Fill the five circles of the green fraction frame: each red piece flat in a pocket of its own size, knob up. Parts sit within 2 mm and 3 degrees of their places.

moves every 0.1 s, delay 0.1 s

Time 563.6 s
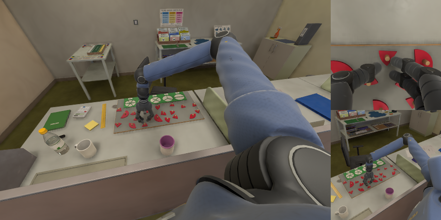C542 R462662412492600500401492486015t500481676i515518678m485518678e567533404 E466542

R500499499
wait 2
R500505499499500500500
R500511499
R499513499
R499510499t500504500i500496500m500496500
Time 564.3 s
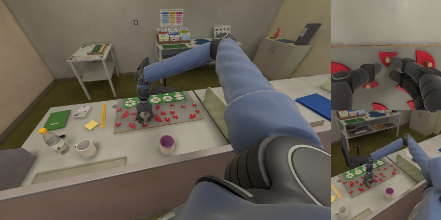C542 R462666412492600498401492486015t500481676i515518678m485518678e566536404 E466542

R500506498t500505500i500495500m500495500
R500503498i500495500m500495500
Rt500505500i500495500m500495500
Rt500505500m500495500
Rt500501500i500495500m500495500
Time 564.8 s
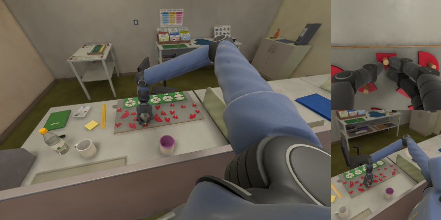C542 R461668413492600499401492486005t500486677i515515678m485512678e566537405 E466542

Rt500502499i500499499m500499499
R500498498t500504498i500497499m500499499
R500491499501501500500t500505498
R498479504501505500500i500496499e500491499
R494472510500510499500m500499500e496485499
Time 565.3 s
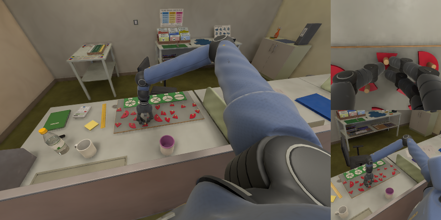C542 R462666413492600499401492487002t500487677i515515678m485509677e567535404 E466542

R488479521500515499500
R483491532501517499500
R480497538501518499500
R479499539500518499500e470504503
R479498540501518499500
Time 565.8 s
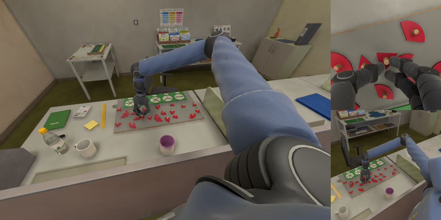C542 R454659429493600501402493517002t500487677i515515678m485508677e556533405 E466542

R478497540502518499500
R479498539501518499500
R479499540501518499500e462508500
R479499540501518499500
R479498540502517499500
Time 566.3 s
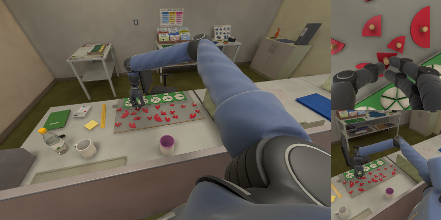C542 R442659452496600502413495550002t500487677i515515678m485508677e536537405 E466542

R479499539502518499500
R481499537501518499500
R484501528501516499500
R489505518502514499500
R495508509502509500500e480511495
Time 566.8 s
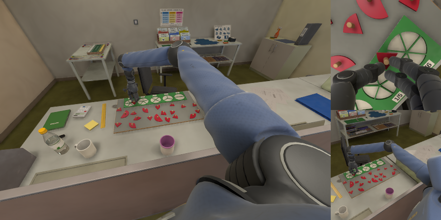C542 R432660471499600503434497575002t500487677i515515678m485508677e515544402 E466542

R500510502501504500500
R500505499
hold
hold
hold
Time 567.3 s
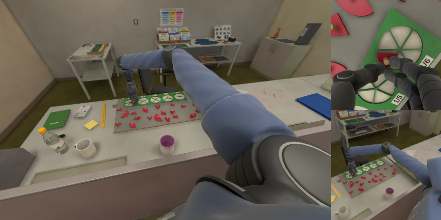C542 R432663473499600504439496579002t500487677i515515678m485508677e513545402 E466542

hold
hold
R501499499
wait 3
R498496498499496497500
R496496499499494494500
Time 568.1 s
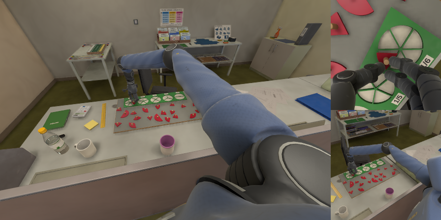C542 R432663473501600503437498578002t500487677i515515678m485508677e510545401 E466542

R495498499499496495500
R498501498
R500501498
R501501499
R498500500
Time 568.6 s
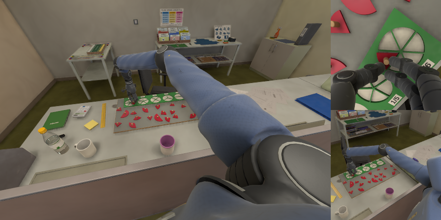C542 R431663473505600502434502575002t500487677i515515678m485508677e504546399 E466542

R496499500
R497500499
R499501498
R501500498t500502499i500498499m500502500
R501500498t500495500i500503500m500507500
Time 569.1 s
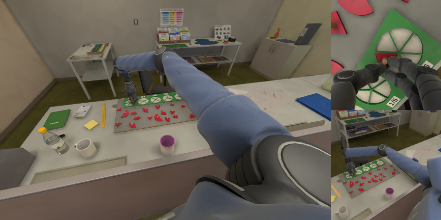C542 R430664474505600502434502575000t500489676i515512677m485508677e502547399 E466542

Rt500492501i500506501m500510501
R500498498t500492501i500506501
R501493498i500506501
R501488497t500498500i500505501
R502484492501498501500i500501500
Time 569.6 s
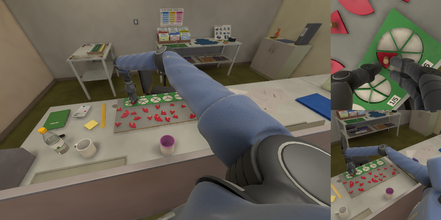C542 R430662473505600502434502575016t500480677i515519678m485518678e503546399 E466542

R503484485501496502500
R507489475501495503500
R508496464500494503500e539492509
R510498458500493503500e541494508
R509499456500493504500e538496506
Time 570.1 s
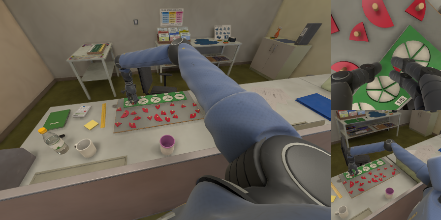C542 R433659459500600505427496568016t500480677i515519678m485518678e524539404 E466542

R508499459499494504500
R507500464499494503500
R505504475499495503500
R503508486499496502500
R501506494
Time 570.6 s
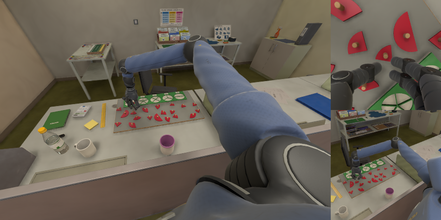C542 R436660443493600505420492560016t500480677i515519678m485518678e539538406 E466542

hold
hold
hold
hold
R500505499
R499512500500501500500
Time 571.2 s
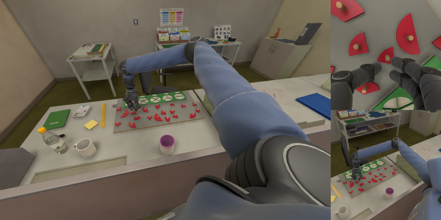C542 R436662443493600504420492560016t500480677i515519678m485518678e539539406 E466542

R499513500
R500511499t500504500i500496500m500495500
R500507498t500505500i500495500
R500504498i500499500m500494500
Rt500504501m500494500
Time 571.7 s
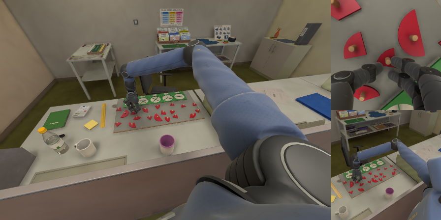C542 R436666443494600504421492561007t500486676i515518679m485513678e537542406 E466542

R500504500t500503501i500501499m500494500
Rt500503501m500495500
R499503499t500504501
R499498499t500500501
R500492500t500500499i500496500m500497499e501496500
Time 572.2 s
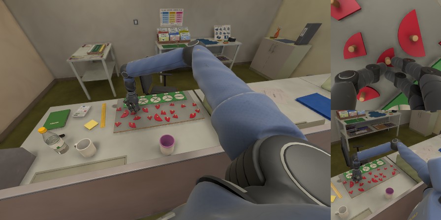C542 R436666443494600504421493561000t500491676i515519678m485507678e537542406 E466542

R503481504t500502499i500495499m500496498e505490500
R507472509499500501500e506488500
R513478519498499500500e504494500
R517490530498499500500e500500500
R519497536497499500500i500499500e497504500
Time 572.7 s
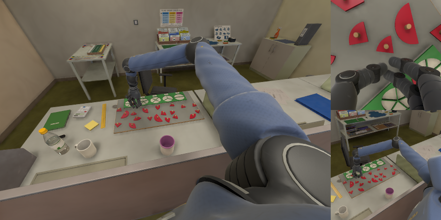C542 R441659452493600502420494560000t500492676i515514677m485505677e541539406 E466542

R520497538e493504500
R520498537498500499500t500501500i500500501m500499500e490505500
R519498534498500500500e484506499
R515502527498499500500
R511505518499499500500t500502499i500498499m500498499
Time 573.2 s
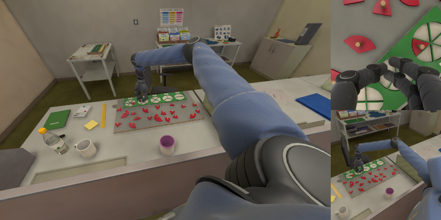C542 R452658471493600496419497559000t500492676i515514678m485506678e537539405 E466542

R505508509
R501510502
R500507498t500501500i500501500
Ri500501500
hold
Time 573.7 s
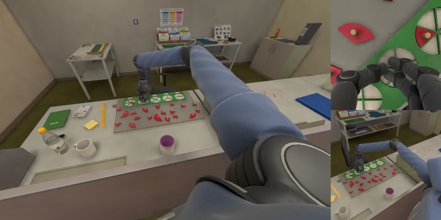C542 R453663474493600496419497559000t500492676i515513677m485506678e535542405 E466542

hold
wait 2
R499498498
hold
R499498499
hold
